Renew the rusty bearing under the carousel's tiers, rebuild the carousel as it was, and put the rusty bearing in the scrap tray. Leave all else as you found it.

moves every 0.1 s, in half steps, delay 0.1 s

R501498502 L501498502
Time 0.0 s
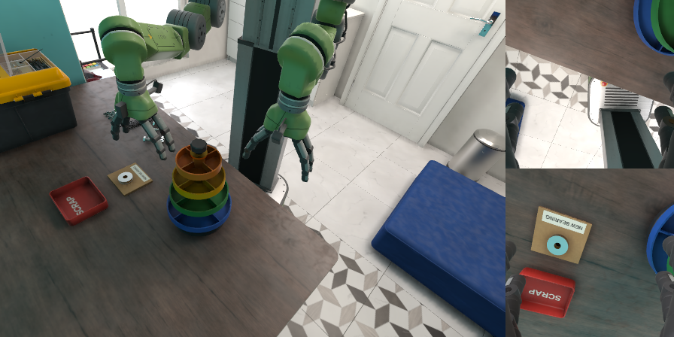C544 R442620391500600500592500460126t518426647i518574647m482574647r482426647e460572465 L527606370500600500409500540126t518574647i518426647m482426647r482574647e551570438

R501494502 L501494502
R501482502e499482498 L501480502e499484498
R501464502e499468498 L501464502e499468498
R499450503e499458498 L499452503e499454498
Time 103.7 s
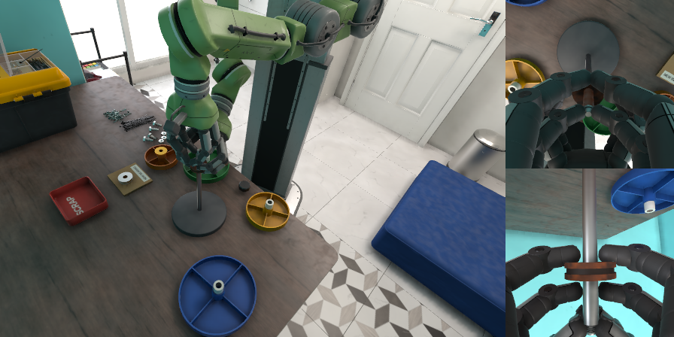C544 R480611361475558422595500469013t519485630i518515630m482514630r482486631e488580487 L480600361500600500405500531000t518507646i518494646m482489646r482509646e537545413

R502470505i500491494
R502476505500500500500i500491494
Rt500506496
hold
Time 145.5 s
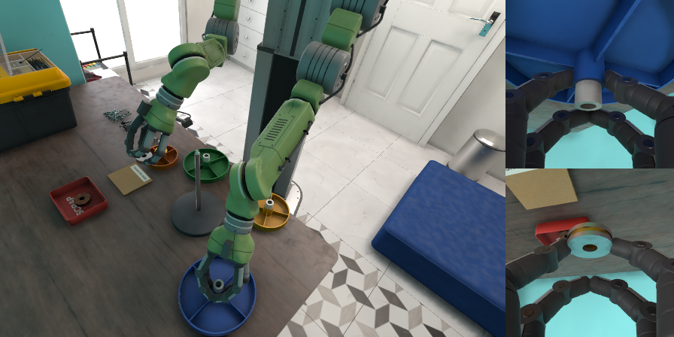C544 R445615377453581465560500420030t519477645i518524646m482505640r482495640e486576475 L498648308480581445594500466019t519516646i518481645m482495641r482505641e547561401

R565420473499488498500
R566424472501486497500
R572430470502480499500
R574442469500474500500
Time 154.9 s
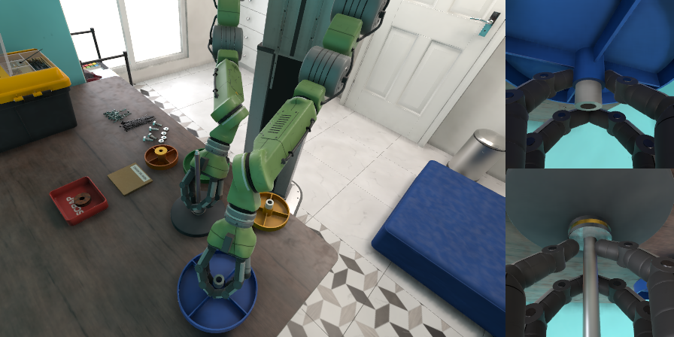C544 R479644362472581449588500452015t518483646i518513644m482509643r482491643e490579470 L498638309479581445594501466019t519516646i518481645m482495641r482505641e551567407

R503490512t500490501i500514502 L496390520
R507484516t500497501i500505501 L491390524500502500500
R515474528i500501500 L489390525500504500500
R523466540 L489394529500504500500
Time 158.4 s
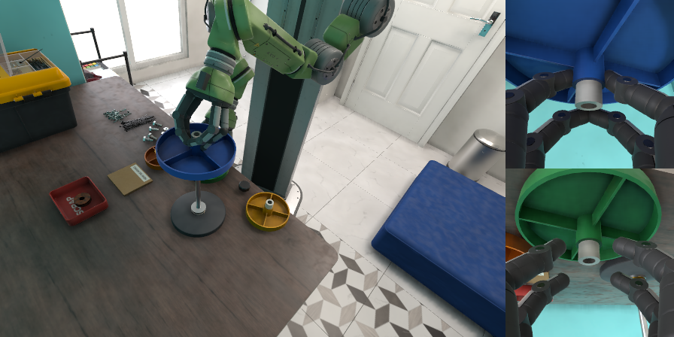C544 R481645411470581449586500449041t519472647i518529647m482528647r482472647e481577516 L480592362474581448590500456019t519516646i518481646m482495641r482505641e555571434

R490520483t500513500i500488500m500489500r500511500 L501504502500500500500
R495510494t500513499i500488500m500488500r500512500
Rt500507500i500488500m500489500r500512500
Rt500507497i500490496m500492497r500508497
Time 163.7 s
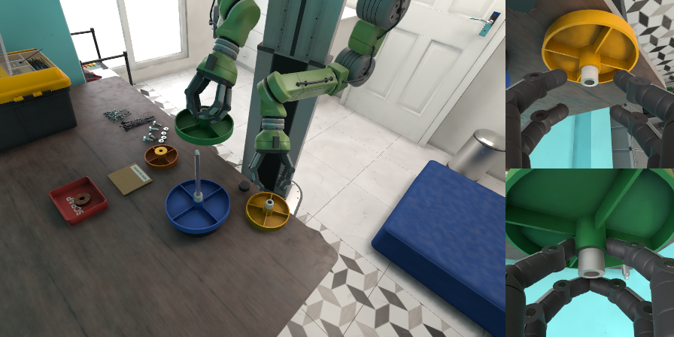C544 R480592390472580447589501454019t519484646i518519646m482504641r482495641e488573490 L528636378506581442599500510040t519528647i518472647m482472646r482528646e589580457

R502466420500496500500
R500484417502494499500
R502492420501494497500
R501496434499496498500
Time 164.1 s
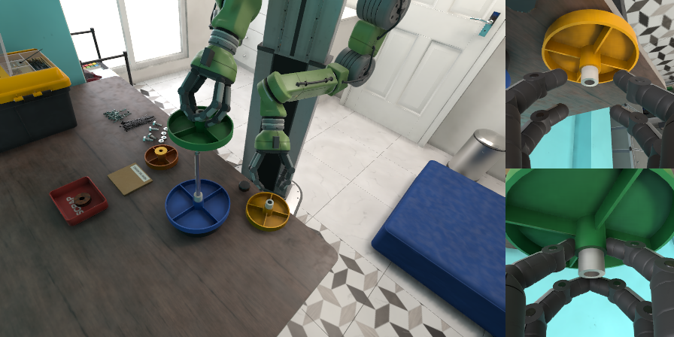C544 R480586372474581447590501457019t519484646i518519646m482504641r482495641e490570472 L528636378506581442599500510040t519528647i518472647m482472646r482528646e589580457

R501498453i500460477r500523486
R500500476499498498500
R501500488
R501498497
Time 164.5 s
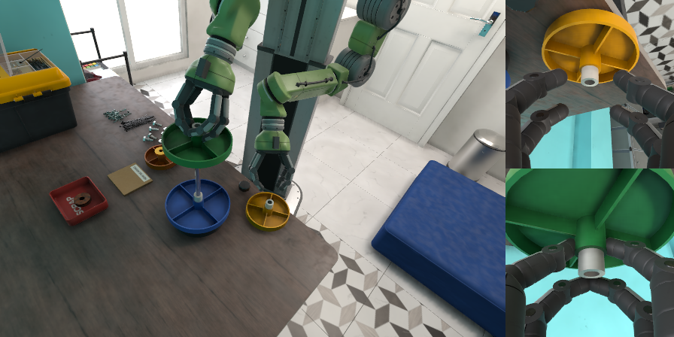C544 R480586362476581447591500459019t519484646i518519646m482504641r482495641e490569465 L528636378506581442599500510040t519528647i518472647m482472646r482528646e589580457

hold
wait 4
R499498503
hold
hold
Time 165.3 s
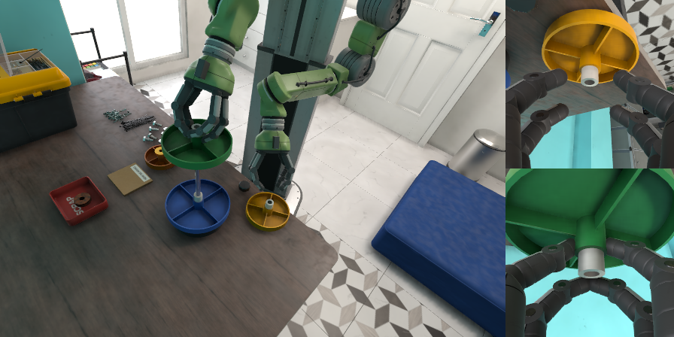C544 R480586362476581446591500459019t519484646i518519646m482504641r482495641e490569465 L528636378506581442599500510040t519528647i518472647m482472646r482528646e589580457

hold
R499506503 L500504496
R497514503 L501512488
R497520503499498503500 L502522479
R499524503 L504532470
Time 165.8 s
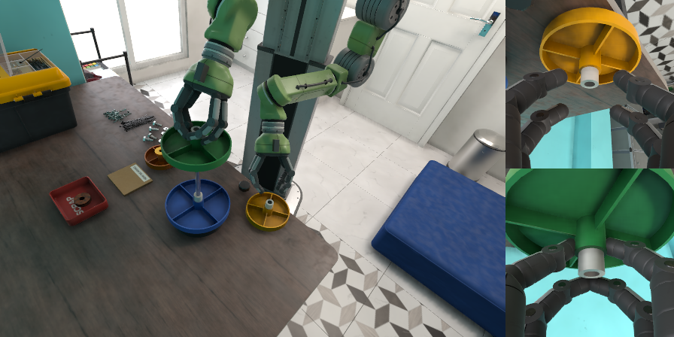C544 R479589362476581446591500459019t519484646i518519646m482504641r482495641e490570466 L528639375506581442599500510040t519528647i518472647m482472646r482528646e587581456

R501522502500500500500 L505538463
R501516502 L504536465t500497500i500503500m500502500r500498500
R499508503 L504526474t500491500i500509500m500508500r500492500
L502514486t500488500i500513500m500511500r500488500
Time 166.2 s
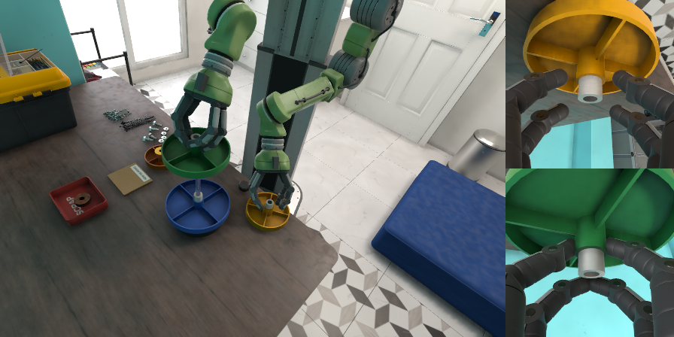C544 R479593362476581446591500459019t519484646i518519646m482504641r482495641e490571467 L529647367506581442599500510033t519525647i518475647m482474646r482526646e583582454

L502506495t500488500i500513500m500511500r500488500
Lt500499500i500506500m500510500r500490500
Lt500490495i500515493m500511495r500489495
Lt500480490i500530485m500523488r500478488
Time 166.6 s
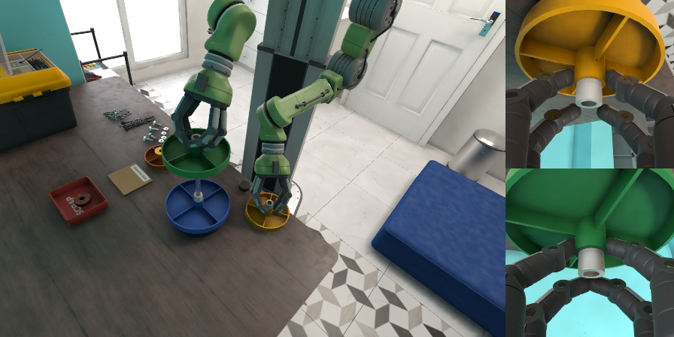C544 R479593362476581446591500459019t519484646i518519646m482504641r482495641e490571467 L530648366506581442599500510021t519519647i518482647m482488645r482512645e582582453

Lt500471484i500539476m500530480r500470480
Lm500522486r500478486
R501500502 L499498503t500471486i500540477m500523487r500477487
R501506502
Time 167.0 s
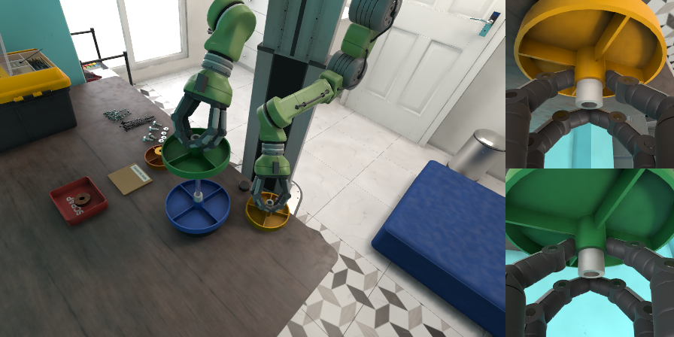C544 R479593362476581446591500459019t519484646i518519646m482504641r482495641e490571467 L530648366506581442599500510019t519517646i518482647m482495641r482505641e582582453

R502516504
R500532504
R499550503
R499570503
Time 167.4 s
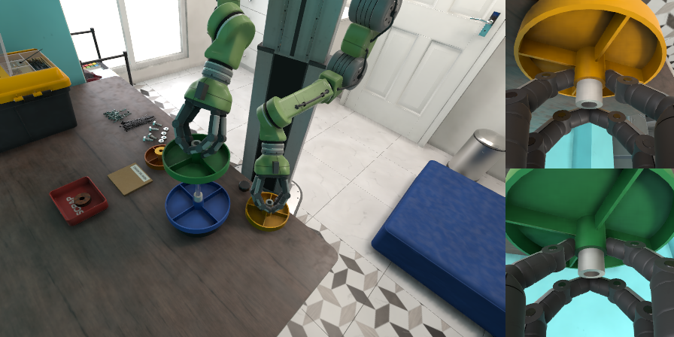C544 R479600362476581446591500459019t519484646i518519646m482504641r482495641e489573469 L529648366506581442599500510019t519517646i518482647m482495642r482505642e582582453

R501584502t500527487i501460477
R501586502
R499580503
R499564503
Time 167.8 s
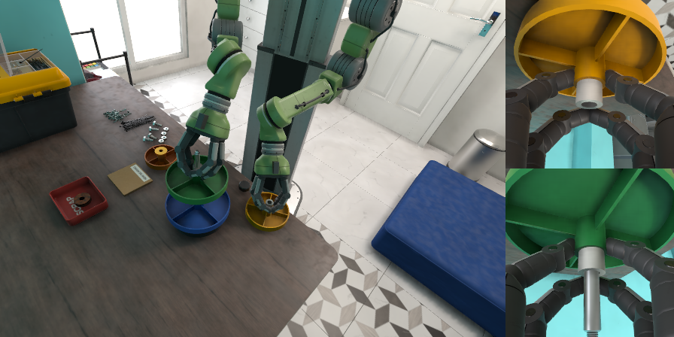C544 R479619362476581447591501459019t519484646i518519646m482504641r482495641e489576472 L529648366506581442599500510019t519517646i518482647m482495642r482505642e582582453

R499548503
R499532503
R499520503t499521490i501468484m500482489r500517490
R499510503500496500500t500507497i500488496m500494497r500506497
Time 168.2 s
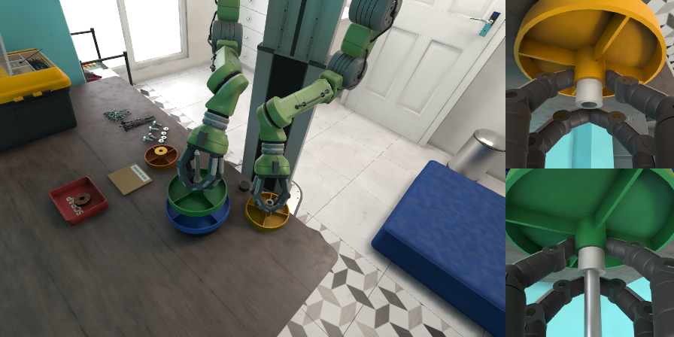C544 R479627362476581446591500459019t519484646i518519646m482505641r482494641e489578473 L529648366506581442599500510019t519517646i518482647m482495642r482505642e582582453

R499502503500494500500t500499500i500500501m500501500r500499500
R499500503i500501500m500501500
Rt500498500i500501500m500501500r500499500
Rt500498500i500501499m500502500r500498500
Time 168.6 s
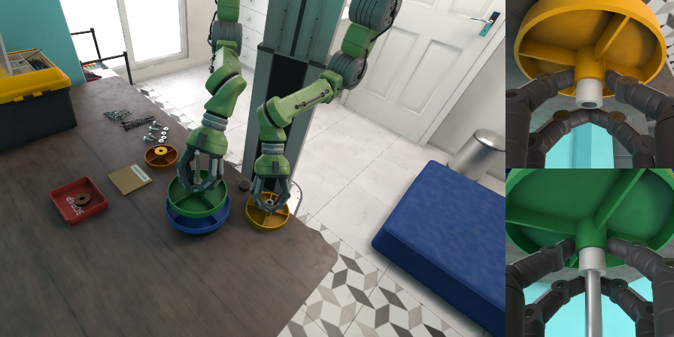C544 R479627362477581446592500462024t519482646i518522647m482507642r482492642e489578473 L529648367506581442599500510019t519517646i518482647m482495642r482505642e582582453

R501498502t500494500i500504499m500508501r500493501
R503494507t500492500i500509500m500516503r500486503
R507486516m500516504r500485504
R512472532i500503500m500512503r500488503 L501492502498500501500
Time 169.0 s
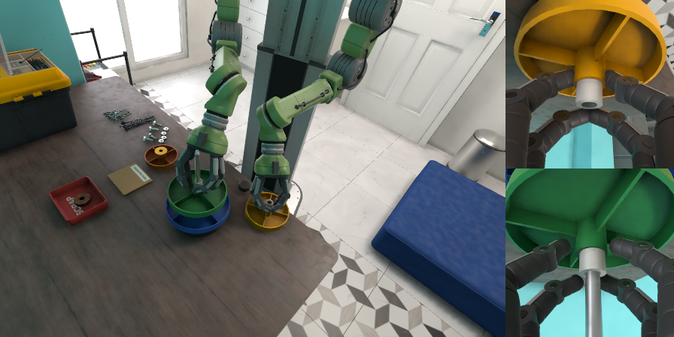C544 R480626364477581446592500462039t519474646i518529647m482520645r482480645e489578475 L529648366506581442599500510019t519517646i518482647m482495642r482505642e582582453

R517462543t500498500i500499500m500507501r500492502 L499482503
R514464551502500499500t500493500i500504500m500510501r500490501 L495464502496502502500
R506472552505500498500t500488500i500510500m500514500r500486500 L490450502
R487488550509500496500t500485500i500515500m500517500r500483500 L480434500498506501500
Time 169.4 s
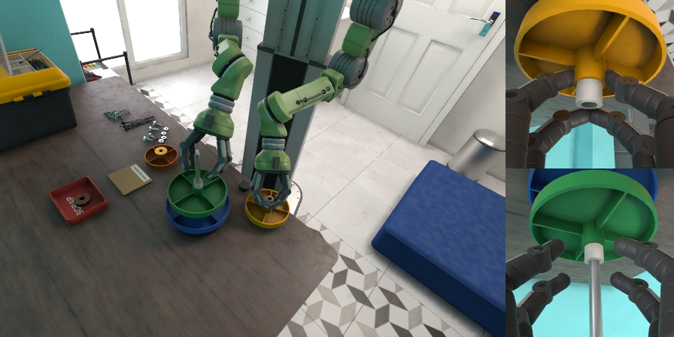C544 R482619374478582447592500462051t519466647i518533647m482532647r482468646e489578483 L528641367505580440600501509019t519517646i518482647m482495642r482505642e583582454

R468508550515502493500t500483500i500518500m500518500r500482500 L468422497498510501500
R450522555520502491500t500483500i500518500m500518500r500482500 L461412496500510500500
R440532562526500490500t500483500i500518500m500518500r500482500 L457408497500510500500
R435534566528500490500t500483500i500518500m500518500r500482500 L457406497500512500500
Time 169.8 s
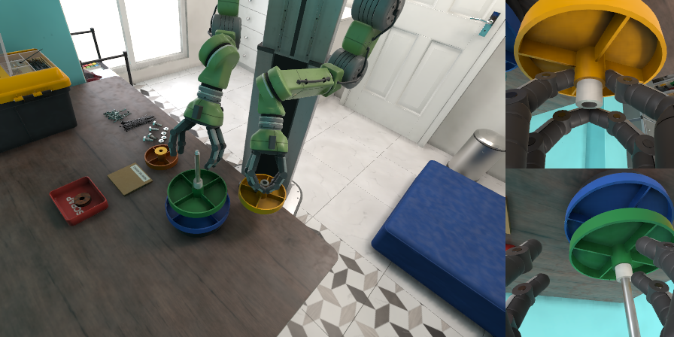C544 R473623386483590459592500462094t519444647i518555647m482555647r482445647e488577488 L520623366500580440600501502019t519517646i518482647m482495642r482505642e580580452

R433536570528502490500t500487500i500514500m500514500r500486500 L457406497500512500500
R433536570528502490500 L457406497500512500500
R432536568528502490500 L457406497500512500500
R434536567528502490500r500499500 L453410497500514500500
